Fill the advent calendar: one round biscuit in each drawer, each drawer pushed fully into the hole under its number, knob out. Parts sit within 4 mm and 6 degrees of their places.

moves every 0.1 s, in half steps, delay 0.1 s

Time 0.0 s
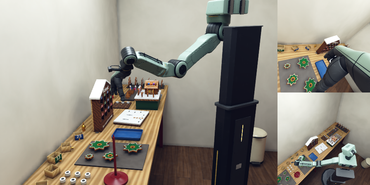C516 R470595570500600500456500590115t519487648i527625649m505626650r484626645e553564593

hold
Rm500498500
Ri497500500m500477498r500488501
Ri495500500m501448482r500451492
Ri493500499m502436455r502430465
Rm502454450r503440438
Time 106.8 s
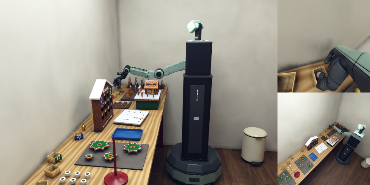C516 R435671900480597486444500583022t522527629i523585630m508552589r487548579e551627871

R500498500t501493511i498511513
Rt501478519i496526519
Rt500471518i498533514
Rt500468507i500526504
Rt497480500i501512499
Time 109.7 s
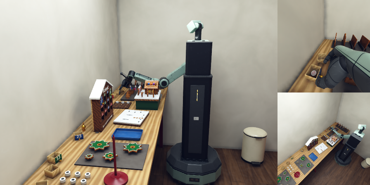C516 R448671897443582510517500598044t520513649i520599650m508552589r487548579e562648858

Rr500500501
hold
R496502501
R489508502
R481516503500502498500
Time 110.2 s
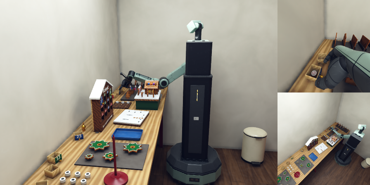C516 R447671897443582510517500598046t520511649i520601650m508552590r487548580e562648858

R470526505
R472530504
R485534502
R496530501
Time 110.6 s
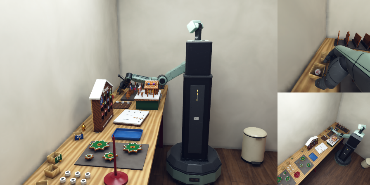C516 R442677898444582511518500598046t520511649i520601650m508552590r487548580e557642858

R500522500
R502514500
R500506500
hold
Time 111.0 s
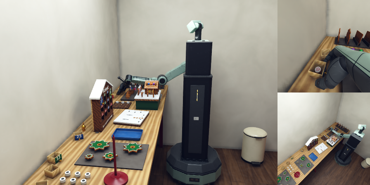C516 R441682898444582511518500598046t520511649i520601650m508552590r487548580e557642858

hold
Rt500504500i500497500
Rt500507500i500494500
Rt500510500i500491500
Rt500510500i500490500
Rt500502499i500497499m500500499
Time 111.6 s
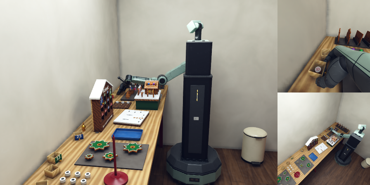C516 R441682898444582511518500598037t520517649i520595650m508552590r487548580e557642858

Rt500508499i501492499m500500497r500500497
Rt501515497i502485497m500499496r500500496
Rt501519497i502482497m500500496
Rt502520497i502481497m500500496r500500496
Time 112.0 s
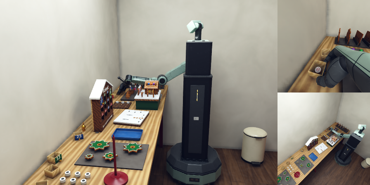C516 R441682898444582511518500598033t520520649i520592650m508552587r487549577e557642858

Ri502481497m500500496
Rm500500496r500500497
Rt501519497m500500496r500501497
hold
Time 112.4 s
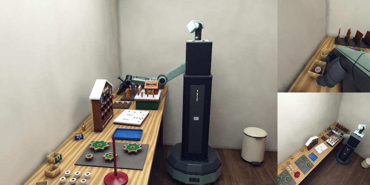C516 R441682898444582511518500598032t520521649i520592650m508552582r487549573e557642858

R502494500m500500496r500501497
R502488500501500502500
R500474500m500501497r500501497
R500458498
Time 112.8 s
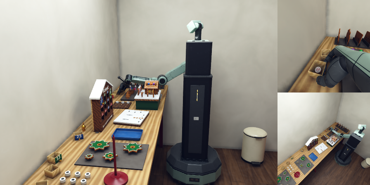C516 R442680898443582511518500598032t520521649i520592650m508552577r487550570e558642858

R500438498
R500422500m500501499r500501499
R500408500
R500400500
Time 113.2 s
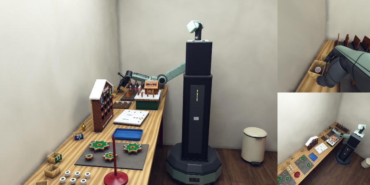C516 R441668898443581511518499598033t520521649i520592650m508554576r487551568e556640858

R500396500
R500392500
R500394502
R500396500
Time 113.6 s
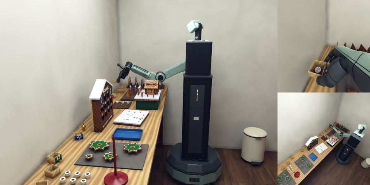C516 R441644898443581511518499598033t520521649i520592650m508554575r487551567e552632858

R500394500
R500394500
R502400500
R502408500
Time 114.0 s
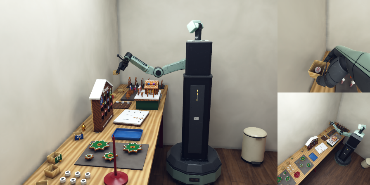C516 R441621898443581511518499598033t520521649i520592650m508554575r487551567e547619858

R500422500
R500438500
R500456500
R500470500
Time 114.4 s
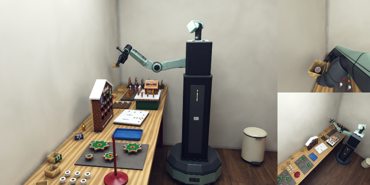C516 R442603898443582511518500598033t520521649i520592650m508554575r487551567e544607858

R500484500
hold
hold
hold
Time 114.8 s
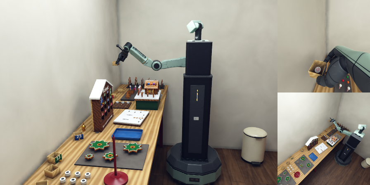C516 R441599898443582511518499598033t520521649i520592650m508554575r487551567e543603858

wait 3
Rt503519497
B497500500
B492500500
R501500496 B486500500
